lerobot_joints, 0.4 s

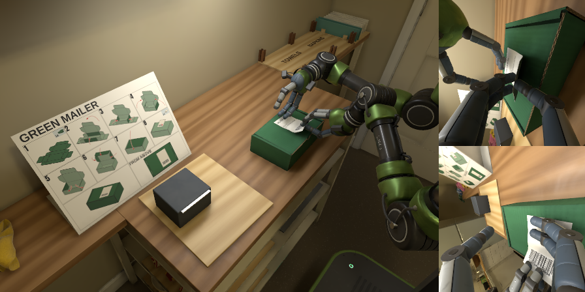R joints 1 16 83 90 -86 97, 584 -17 131, 8 77 -64, -3 -64 -77, 60, tips 0 -39 145, 12 39 147, -12 38 146. L joints -48 0 113 -18 -99 48, 492 -37 109, 88 7 -47, -47 -4 -88, 0, tips 0 12 144, 12 -1 145, -12 -3 146. Torso joints 662. Base. Camera 191 731 720, 49 -54 -68, -74 -67 1
{"right_j1.pos": 1.4, "right_j2.pos": 15.6, "right_j3.pos": 83.5, "right_j4.pos": 89.8, "right_j5.pos": -86.5, "right_j6.pos": 97.4, "right_grip.pos": 47, "right_thumb_x.pos": 0.0, "right_thumb_y.pos": -38.8, "right_thumb_z.pos": 145.2, "right_index_x.pos": 11.5, "right_index_y.pos": 38.7, "right_index_z.pos": 147.1, "right_middle_x.pos": -11.5, "right_middle_y.pos": 37.6, "right_middle_z.pos": 146.3, "left_j1.pos": -47.7, "left_j2.pos": -0.2, "left_j3.pos": 113.1, "left_j4.pos": -17.6, "left_j5.pos": -98.5, "left_j6.pos": 47.7, "left_grip.pos": 0, "left_thumb_x.pos": 0.0, "left_thumb_y.pos": 11.8, "left_thumb_z.pos": 143.9, "left_index_x.pos": 11.5, "left_index_y.pos": -1.2, "left_index_z.pos": 145.3, "left_middle_x.pos": -11.5, "left_middle_y.pos": -2.8, "left_middle_z.pos": 145.6, "t1.pos": 662.3, "forward.pos": 0.0, "left.pos": 0.0, "turn_left.pos": 0.0}

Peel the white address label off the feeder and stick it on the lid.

{"right_j1.pos": 1.4, "right_j2.pos": 15.3, "right_j3.pos": 85.8, "right_j4.pos": 89.7, "right_j5.pos": -86.3, "right_j6.pos": 99.4, "right_grip.pos": 48, "right_thumb_x.pos": 0.0, "right_thumb_y.pos": -39.0, "right_thumb_z.pos": 146.0, "right_index_x.pos": 11.5, "right_index_y.pos": 38.3, "right_index_z.pos": 147.1, "right_middle_x.pos": -11.5, "right_middle_y.pos": 37.5, "right_middle_z.pos": 146.4, "left_j1.pos": -47.5, "left_j2.pos": 0.3, "left_j3.pos": 113.6, "left_j4.pos": -17.7, "left_j5.pos": -99.7, "left_j6.pos": 47.4, "left_grip.pos": 0, "left_thumb_x.pos": 0.0, "left_thumb_y.pos": 7.0, "left_thumb_z.pos": 142.7, "left_index_x.pos": 11.5, "left_index_y.pos": 3.2, "left_index_z.pos": 143.4, "left_middle_x.pos": -11.5, "left_middle_y.pos": 1.9, "left_middle_z.pos": 143.5, "t1.pos": 662.3, "forward.pos": 0.1, "left.pos": 0.0, "turn_left.pos": 0.0}
